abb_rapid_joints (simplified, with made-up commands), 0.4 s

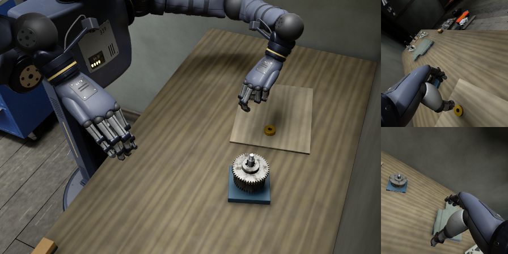R joints -4 131 29 116 111 -61 45, 462 -274 1149, 0 0 -100, 100 0 0, 96, tips 15 -12 123, 21 106 124, 4 106 125, -13 107 122, -28 104 102. L joints 74 42 -61 83 108 -88 -60, 543 172 943, 0 0 -100, 17 99 0, 59, tips 15 -10 125, 24 -84 126, 7 -84 125, -10 -40 66, -22 -39 60. Torso joints 614. Base. Camera 917 -568 1683, -45 53 -72, 80 60 -5
T_ROB_R: MoveAbsJ [-4.3,130.6,28.7,115.9,110.6,-60.8,44.6], v10, fine, tool0;
T_ROB_R: g_MoveTo 96.0;
T_ROB_R: Set_thumb [14.9,-12.0,123.1];
T_ROB_R: Set_index [21.1,105.6,124.2];
T_ROB_R: Set_middle [3.9,106.3,125.3];
T_ROB_R: Set_ring [-12.5,106.7,121.6];
T_ROB_R: Set_little [-28.2,104.4,102.2];
T_ROB_L: MoveAbsJ [74.5,41.7,-61.0,82.5,108.2,-88.2,-59.7], v10, fine, tool0;
T_ROB_L: g_MoveTo 59.3;
T_ROB_L: Set_thumb [14.8,-9.7,124.6];
T_ROB_L: Set_index [23.6,-84.1,125.6];
T_ROB_L: Set_middle [6.7,-83.9,125.4];
T_ROB_L: Set_ring [-9.9,-40.0,65.8];
T_ROB_L: Set_little [-21.5,-38.8,59.7];
Set_torso [614.4];
Set_base [0.0,0.0,0.0];

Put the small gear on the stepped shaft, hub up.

T_ROB_R: MoveAbsJ [-4.3,130.6,28.7,116.0,110.6,-60.7,44.6], v10, fine, tool0;
T_ROB_L: MoveAbsJ [69.4,50.7,-59.4,83.9,113.0,-99.7,-81.3], v300, fine, tool0;
T_ROB_L: g_MoveTo 59.7;
T_ROB_L: Set_thumb [14.6,-9.8,124.6];
T_ROB_L: Set_index [23.5,-84.3,125.6];
T_ROB_L: Set_middle [6.6,-84.0,125.4];
T_ROB_L: Set_ring [-10.0,-40.1,65.6];
T_ROB_L: Set_little [-20.9,-38.9,59.1];
Set_base [0.1,0.0,0.0];
